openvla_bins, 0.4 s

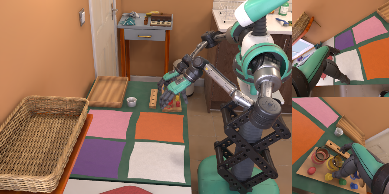R 135 -38 1840, -1 86 51, -100 -6 8, 82, tips 15 -2 124, 24 95 126, 6 95 125, -10 40 66, -21 39 59. L 128 27 1402, -1 86 51, 98 -9 18, 96, tips 15 12 123, 21 -106 124, 4 -106 125, -13 -107 122, -28 -104 102. Base. Camera 1782, 1 -86 -52

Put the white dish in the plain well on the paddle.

125 109 115 128 119 123 217 128 128 128 128 128 128 128 128 128 128 128 128 128 128 128 128 128 128 128 128 128 255 128 128 128 128 128 128 128 128 128 128 128 128 128 128 128 128 128 128
